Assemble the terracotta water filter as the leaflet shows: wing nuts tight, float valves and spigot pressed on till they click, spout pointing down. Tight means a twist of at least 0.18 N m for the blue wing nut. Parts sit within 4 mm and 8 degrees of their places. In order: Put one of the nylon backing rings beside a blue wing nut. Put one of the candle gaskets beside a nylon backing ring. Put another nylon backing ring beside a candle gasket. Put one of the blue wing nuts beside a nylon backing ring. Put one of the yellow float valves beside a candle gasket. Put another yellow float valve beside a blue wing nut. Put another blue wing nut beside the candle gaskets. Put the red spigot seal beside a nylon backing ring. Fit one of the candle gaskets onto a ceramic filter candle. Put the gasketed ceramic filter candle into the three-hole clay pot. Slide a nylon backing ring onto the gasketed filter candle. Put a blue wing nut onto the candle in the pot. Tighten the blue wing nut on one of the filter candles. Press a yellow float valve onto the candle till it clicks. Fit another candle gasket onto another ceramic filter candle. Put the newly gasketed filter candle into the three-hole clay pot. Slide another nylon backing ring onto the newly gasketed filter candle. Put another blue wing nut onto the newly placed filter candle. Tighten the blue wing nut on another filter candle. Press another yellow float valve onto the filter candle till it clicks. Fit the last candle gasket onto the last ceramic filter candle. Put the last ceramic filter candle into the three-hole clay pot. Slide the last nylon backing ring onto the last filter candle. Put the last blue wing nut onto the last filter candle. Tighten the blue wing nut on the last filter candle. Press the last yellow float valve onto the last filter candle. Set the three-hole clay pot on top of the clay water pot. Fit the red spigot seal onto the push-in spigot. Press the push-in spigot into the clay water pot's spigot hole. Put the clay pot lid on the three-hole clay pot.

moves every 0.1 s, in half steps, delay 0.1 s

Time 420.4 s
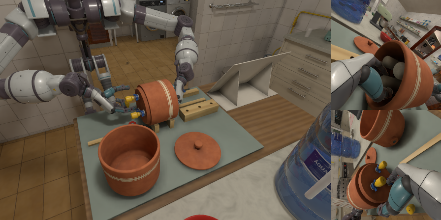C540 R459630429584512553530571436053t522508653i521608655m509554593e290610424 L494642435414537464457486589041t522472653i530412654m505410654e533591588

R515518478
R512524479
R507530486
R503534493e504506502 Lt502472492
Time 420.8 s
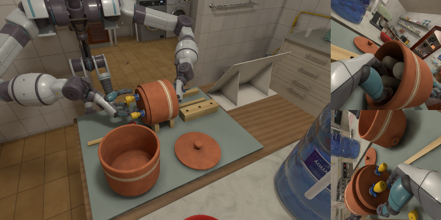C540 R462634425584512553530571436052t522508653i521606655m509554593e294611423 L494642435414537464457486589041t523472653i530411654m505410654e533591588

R498534504i500503499
R496530514i499504499
R492524523
R488516525
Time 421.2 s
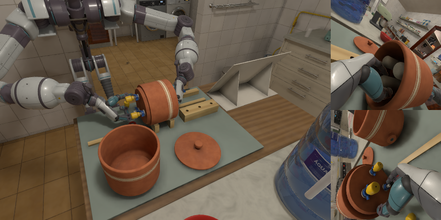C540 R462640426584512553530571436053t522508653i522608654m509554593e294613424 L494642435414537464457486589041t522472653i530412654m505410655e533591588

R487508527
R486498529
R487486527i499499500
R489478523i499498500
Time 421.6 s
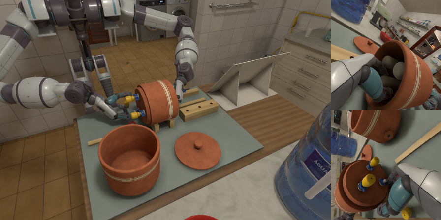C540 R459641431584512553530571436055t522508653i521611654m509554593e291616426 L494642435414537465457486589041t522472653i530412654m505410655e533591588

R494472517i499496500
R498468508i500496501e499482493
R502466496i500495501
R506468487i501495501
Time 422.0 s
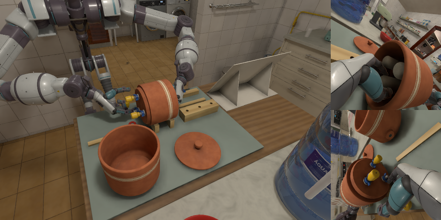C540 R458635434584512553530571436055t521508653i520611654m509554593e289615426 L494642435414537464457486589041t522472653i530412654m505410655e533591588

R509476482
R512482475i502497500 Lt502473493
R514492471
R516500470i502499500
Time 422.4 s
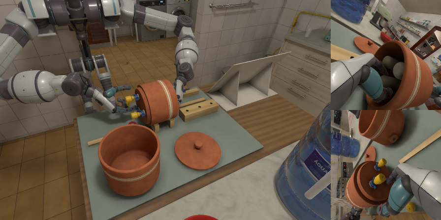C540 R460631430584512553530571436052t521508653i520605655m509554593e291612424 L494642435414537464457486589041t522472653i530412654m505410655e533591588

R515514474i502501500
R510524478i501502500
R507530486i501503500e507504499
R503532495i500505500
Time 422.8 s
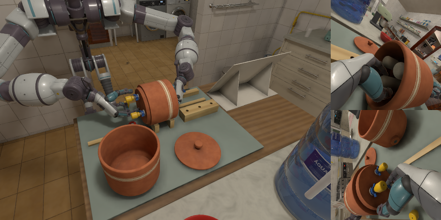C540 R462634425584512553530571436051t521508653i522603655m509554593e294612424 L494642435414537464457486589041t521472653i530412654m505410655e533591588

R498532504i500506500
R496532514i499506500
R492524521i498504500
R490516526i498503500
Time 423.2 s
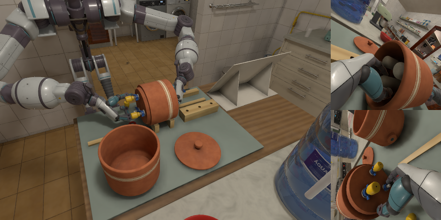C540 R462640426584512553530571436053t521508653i523609655m509554593e294614425 L494642435414537464457486589041t521472653i530412654m505410655e533591588

R486506529
R485498531
R487486527i499498499
R490480522
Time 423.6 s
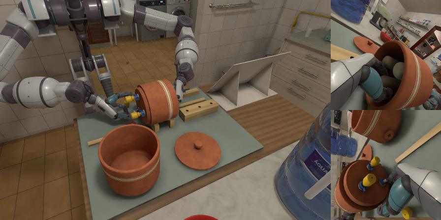C540 R460641432584512553530571436055t521508653i522612655m509554593e291616427 L494642435414537464457486589041t521472653i530412654m505410655e533591588

R493472514i499496500e494486495
R497468507i499496500
R501466498i500495501
R505470489i501494500
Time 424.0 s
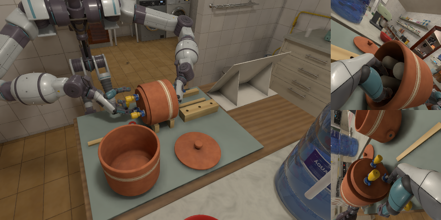C540 R458636434584512553530571436055t521508653i520611654m509554593e290615426 L494642435414537464457486589041t521472653i530412654m505410655e533591588

R511474481i501494501
R514480476i502496500
R515492472i502497501
R516500470
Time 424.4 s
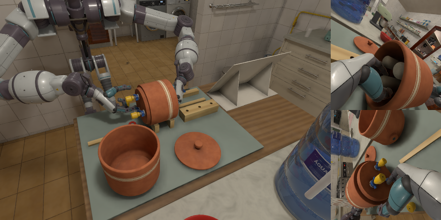C540 R460631430584512553530571437052t521508653i520605654m509554593e292612424 L494642435414537464457486589041t521472653i530412654m505410655e533591588

R513514473i502502500e512494494
R510522478i501503500
R507530486i501505500
R504534495i500506500
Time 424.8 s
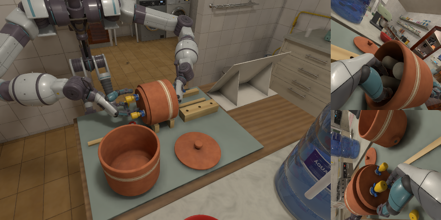C540 R463634425584512553530571436051t521508653i522603655m509554593e294611423 L494642435414537464457486589041t521472653i530412654m505410655e533591588

R500534504i500507500
R496532514
R492526523i498505499
R489518528
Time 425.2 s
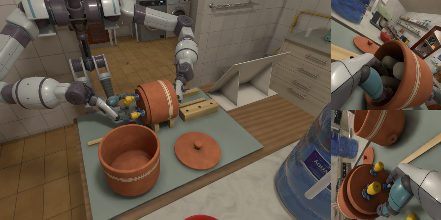C540 R463640426584512553530571436053t521508653i523608655m509554593e294614425 L494642435414537464457486589041t521472653i530412654m505410655e533591588

R488508530
R486498529i498500500
R486488529i498498500e486496502
R489480523i498496500
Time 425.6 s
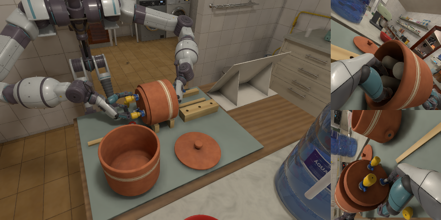C540 R460641432584512553530571436056t521508653i521613654m509554593e292617427 L494642435414537464457486589041t521472653i530412654m505410655e533591588

R495470515
R498468508i500494501
R503466499i501494501
R505468489i502493501
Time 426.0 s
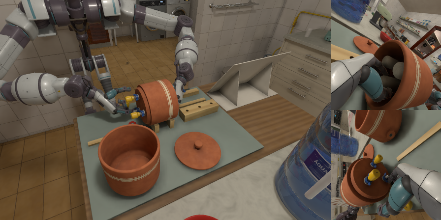C540 R459636434584512553530571436055t521508653i519613654m509554593e290615426 L494642435414537464457486589041t521472653i530412654m505410655e533591588

R508474488i502493501
hold
Ri502496500
R502498501i503497500
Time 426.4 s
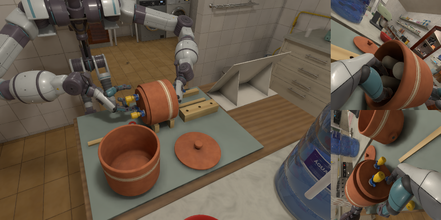C540 R459632433584512553529571437053t521507653i520607655m509554593e291613425 L494642435414537464457486589041t521472653i530412654m505410655e533591588

Ri503498500
R504496495
R509494486i502500500
R512494479i501501500
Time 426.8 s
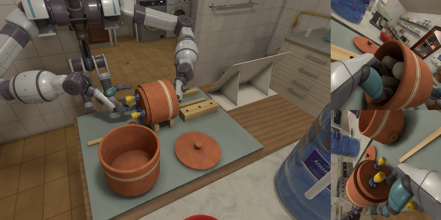C540 R460632432584512553530571436052t521508653i522605655m509554593e291613425 L494642435414537464457486589041t521472653i530412654m505410655e533591588

R511498477i501502501e511488492
R511504477i501503501e511490492
R511508477i501504500
R509514482
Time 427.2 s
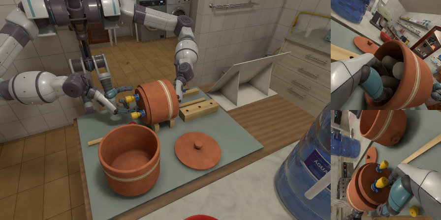C540 R462631428584512553530571437051t521508653i522604655m509554593e293611424 L494642435414537464457486589041t521472653i530412654m505410655e533591588

R506514487i500506499
R505514494i500508500
R504514495i499510499 Lt502474494i500517496m501509498
R504516495i499512499
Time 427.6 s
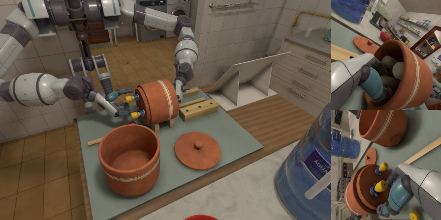C540 R463633426584512553530571436050t521508653i523601655m509554593e295612423 L494642435414537464457486589041t521472653i530411654m505410655e533591588

R504518497i499514499
R503518499i498516499 Lt502475493
R503520499i498518499 Lt502476494i499517496
R503520499i497520498 Lt502477494i499516496
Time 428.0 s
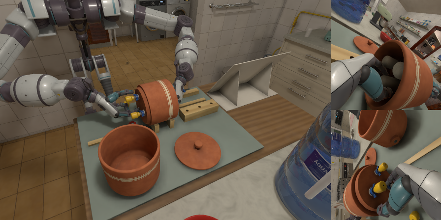C540 R463634425584512553531570436049t521508653i523600655m509554593e295613424 L494642435414537464457486589041t521472653i530411654m505409655e533591588

Ri497521498 Lt502478494
Ri496522497
Ri495524497
Ri495525497
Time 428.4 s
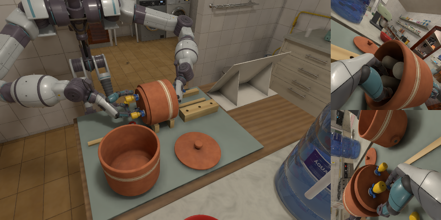C540 R463635425584511553531570435050t521508653i523602655m509554593e295613424 L494642435414537464457486589041t521472653i530411654m505409655e533591588

Ri495525496 Lt502476494i499517496
Ri495523496
Ri494521495
hold
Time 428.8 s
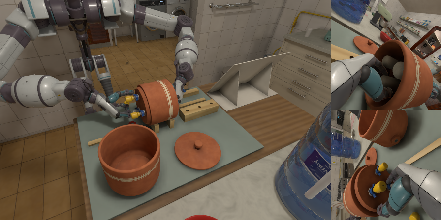C540 R463635425584511553531569435053t521508653i523609655m509554593e295613424 L494642435414537464457486589041t521472653i529411654m505409655e533591588

R497508496i494519495
R491498496
R477490487i494516496
R461486479500500504500t500501500i496509498e466470497
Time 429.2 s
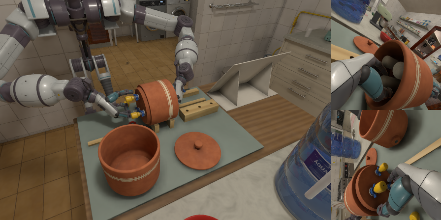C540 R463634425584511553531570436061t521508653i520623652m509554593e294613424 L494642435414537464457486589041t521472653i529411654m505409655e533591588

R455482483492498507500t500504500i502493503e463460494
R461486497480494515500t500507496i503490503
R473492511471494519500t501510489i503491503
R482494520467492522500t502511484
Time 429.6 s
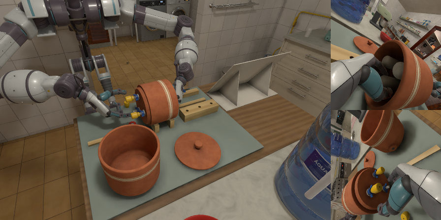C540 R454631423582522553528566430053t521513651i520619654m509554593e288606423 L494642435414537464457486589041t521472653i529411654m505409655e533591588

R488498525467492522500t502507486
R493502530467490522500t502505490
R495506533467490522500t501505495
R497506534467490522500t501507497i501496501m500500499e528472482
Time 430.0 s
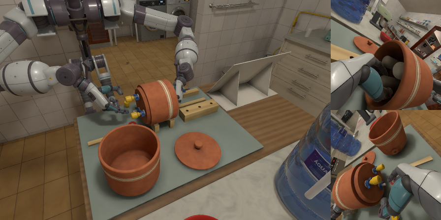C540 R451632428574546550523552418042t524523635i521617655m509554593e289601421 L494642435414537464457486589041t521472653i529411654m505409655e533591588

R498506537467490522500t500502499i501498500m500500501
R499508539467490522500i501495500
R499512539467490524500i500494499m500500501
R501510540467490522500i500491500
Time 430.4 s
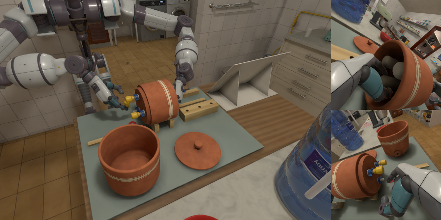C540 R450635435562567541523535409036t524527633i522613655m509554593e295596417 L494642435414537464457486589041t521472653i529411654m505409655e533591588

R501512540467490522500i500490496e554476484
R503512541467490522500i501489490
R503512541469490523500i502490485
R502514543469490523500i503491484
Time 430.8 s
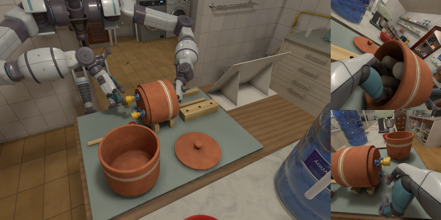C540 R449638442548583527525517405030t524526633i523598648m509554593e306592414 L494642435414537464457486589041t521472653i529411654m505409655e533591588

R501518540470490521500t499497502i500497498
R502524534474492518500t500501499i499499503m500500498e562486494
R501532525482494514500t500498500i500500497m500500499
R501536512489496508500t500502499i501498494
